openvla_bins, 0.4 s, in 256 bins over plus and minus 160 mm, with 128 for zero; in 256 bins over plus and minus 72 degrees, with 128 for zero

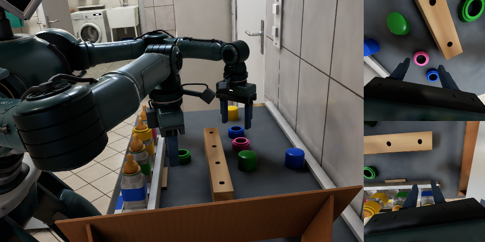R -20 75 715, 8 92 39, 17 37 -91, 33. L 163 2 996, 8 92 39, -73 -22 65, 71. Base. Camera 509, -8 -92 -39

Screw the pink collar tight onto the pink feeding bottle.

128 128 128 128 128 128 76 138 146 139 127 120 124 165 128 128 128
